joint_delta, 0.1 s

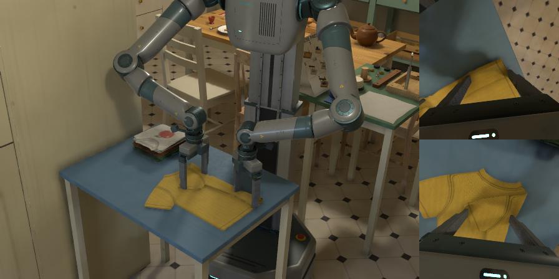R joints 52 28 -101 103 48 -72 4, 438 -104 818, 2 0 -100, -99 15 -2, 122. L joints 49 30 -94 101 47 -76 45, 456 121 819, 2 3 -100, 56 83 3, 109. Torso joints 931. Base. Camera 1986 737 1977, -78 -39 -49, -45 89 1

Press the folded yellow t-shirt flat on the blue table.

R501500502493498504498504 L501505501497503504493503 B500500500
